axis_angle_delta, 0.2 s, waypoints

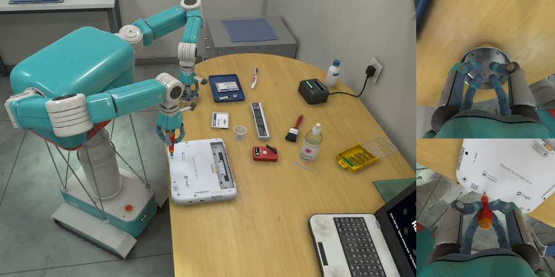R 471 -77 878, 0 -1 -100, 29 -96 1, 17, tips 0 -16 122, 14 0 122, 0 14 122, -16 0 122. L 332 292 775, 0 0 -100, 58 -82 0, 22, tips 0 17 123, 17 0 123, 0 -18 124, -17 0 123. Base. Camera 921 -764 1674, -30 65 -69, 90 44 3

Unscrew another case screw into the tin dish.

right position: 0.0 0.0 -0.4; rotation: 0.00 0.01 1.00 7.0; gripper: 0.2; thumb: 0.0 2.5 -1.7; index: -3.2 0.8 -2.4; middle: 0.5 -3.6 -3.2; ring: 3.2 0.9 -2.3
left position: 0.0 0.0 0.0; gripper: 2.1; thumb: 0.0 0.0 0.0; index: 0.0 0.0 0.0; middle: 0.0 0.0 0.0; ring: 0.0 0.0 0.0
base: 0.0 0.0 0.0
